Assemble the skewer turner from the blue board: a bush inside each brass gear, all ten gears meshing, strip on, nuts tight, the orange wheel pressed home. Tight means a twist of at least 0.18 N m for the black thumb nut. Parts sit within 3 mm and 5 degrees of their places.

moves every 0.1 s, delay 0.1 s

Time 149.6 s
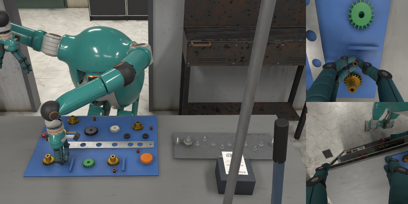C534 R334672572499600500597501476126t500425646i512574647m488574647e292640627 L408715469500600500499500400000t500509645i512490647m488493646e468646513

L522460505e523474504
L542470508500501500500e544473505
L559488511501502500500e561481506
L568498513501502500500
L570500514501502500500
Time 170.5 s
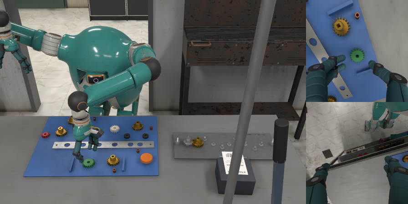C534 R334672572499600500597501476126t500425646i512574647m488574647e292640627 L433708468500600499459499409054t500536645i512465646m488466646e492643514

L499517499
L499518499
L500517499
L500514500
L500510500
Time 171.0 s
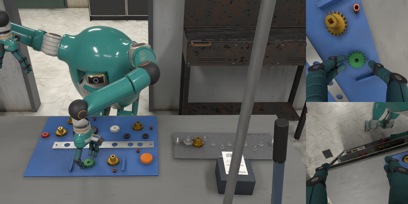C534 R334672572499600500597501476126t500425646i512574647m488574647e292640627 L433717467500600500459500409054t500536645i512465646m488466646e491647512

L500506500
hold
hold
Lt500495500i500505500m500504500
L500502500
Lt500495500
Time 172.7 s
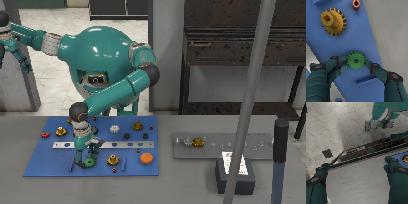C534 R334672572499600500597501476126t500425646i512574647m488574647e292640627 L432718467500600500459500409040t500528645i512469646m488473646e491648512

hold
L501498500
L501490499
L504476500500499501500
L509461503500498501500
L523462507500496500500
L542476512500494500500e540482515
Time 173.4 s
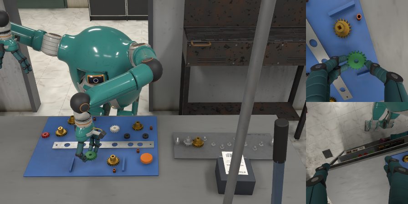C534 R334672572499600500597501476126t500425646i512574647m488574647e292640627 L437704469500600500462500407040t500528645i512469647m488473646e497641515

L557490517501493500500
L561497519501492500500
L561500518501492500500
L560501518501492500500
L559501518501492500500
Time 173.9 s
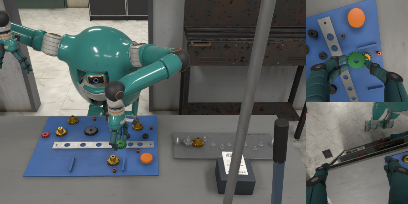C534 R334672572499600500597501476126t500425646i512574647m488574647e292640627 L469702478499600500476500403040t500528645i512469647m488473646e526639528

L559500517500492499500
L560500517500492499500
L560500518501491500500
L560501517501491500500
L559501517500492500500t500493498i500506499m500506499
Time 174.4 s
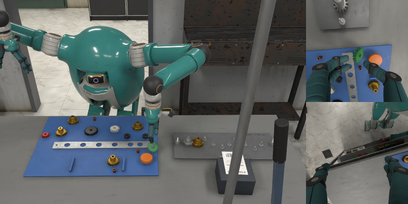C534 R334672572499600500597501476126t500425646i512574647m488574647e292640627 L502702487499600500492500400027t500521644i512476646m488477645e547642548

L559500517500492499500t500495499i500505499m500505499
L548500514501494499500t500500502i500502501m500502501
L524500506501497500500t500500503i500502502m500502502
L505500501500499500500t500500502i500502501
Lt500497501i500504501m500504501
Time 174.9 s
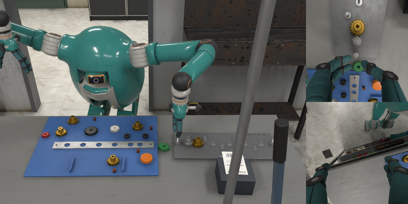C534 R334672572499600500597501476126t500425646i512574647m488574647e292640627 L522702493499600500501500400021t500518645i512479647m488481647e554644561

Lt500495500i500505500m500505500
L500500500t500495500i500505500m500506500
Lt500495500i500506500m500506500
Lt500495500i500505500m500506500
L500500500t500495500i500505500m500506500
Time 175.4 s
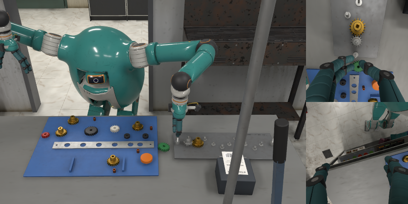C534 R334672572499600500597501476126t500425646i512574647m488574647e292640627 L521702493500600500501500400006t500511646i512487647m488489647e554644561

Lt500495500i500506500m500506500
L499501500t500506500i500497500m500495500
L493503500500498500500t500516500i500487500m500485500
L485507499500497500500t500524500i500478500m500476500
L475512498500496500500t500522500i500478500m500477500
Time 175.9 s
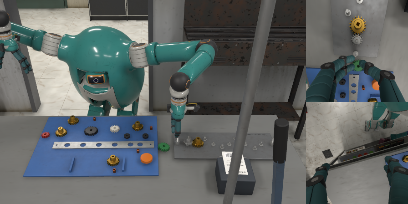C534 R334672572499600500597501476126t500425646i512574647m488574647e292640627 L518703493500600500503500400025t500522646i512479647m488480647e553644559

L469514497500495500500
L473512498500495500500m500492499
L482508499500496500500
L492504500
hold
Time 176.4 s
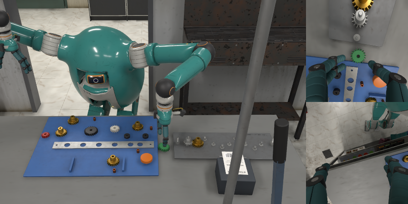C534 R334672572499600500597501476126t500425646i512574647m488574647e292640627 L507708492500600500510500401054t500536646i512465647m488465646e550644553

hold
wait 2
L501505498
L501511497
L501516498
L501517498
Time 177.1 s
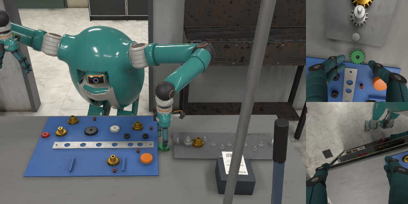C534 R334672572499600500597501476126t500425646i512574647m488574647e292640627 L507713491500600500510500401054t500536646i512464647m488465646e550645552

L501516499
L500514499
L500510500
L500506500
hold
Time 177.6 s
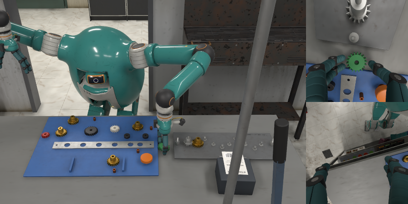C534 R334672572499600500597501476126t500425646i512574647m488574647e292640627 L507719490500600500510500400054t500536646i512464647m488465646e549646551

hold
L500500500
hold
Lt500496500i500505500m500504500
Lt500495500m500505500
Lt500495500i500505500
Lt500494500i500506500m500505500
Lt500494500i500506500m500505500
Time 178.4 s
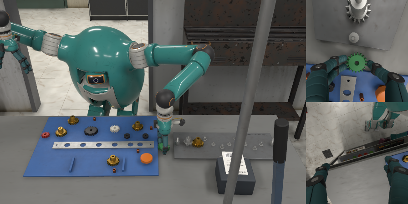C534 R334672572499600500597501476126t500425646i512574647m488574647e292640627 L507719490500600500510500400044t500531646i512469647m488469647e549646551

Lt500499500i500502500m500505500
Lt500497499i500503499m500502500
Lt500493498i500505498m500504499
Lt500489497i500507498m500505499
Lm500506498
Li500507499
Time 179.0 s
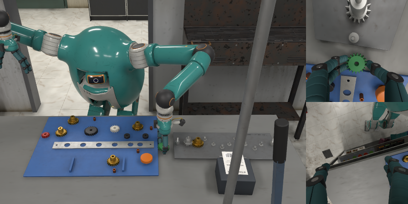C534 R334672572499600500597501476126t500425646i512574647m488574647e292640627 L507719490500600500510500400041t500529645i512471647m488471647e549646551

Lm500507499
hold
hold
L500491500500499500500
L501480500500498500500
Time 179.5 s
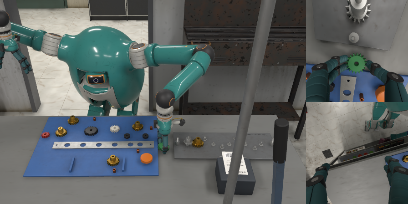C534 R334672572499600500597501476126t500425646i512574647m488574647e292640627 L507718490500600500510500401041t500529645i512471647m488471647e550646551

L508465502500496500500
L518457504500495500500
L538468509500494500500
L557485513500493500500
L566496516500493500500
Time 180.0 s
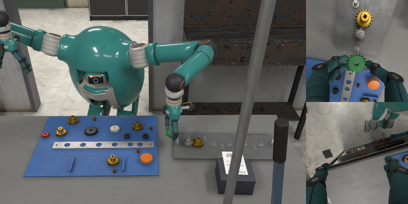C534 R334672572499600500597501476126t500425646i512574647m488574647e292640627 L523702494499600500520500402041t500529645i512471647m488471647e555644563

L566501516500494500500e513508534
L560508514500494499500e509507527
L550516512500494499500e506505521
L530520508500495499500
L511519502
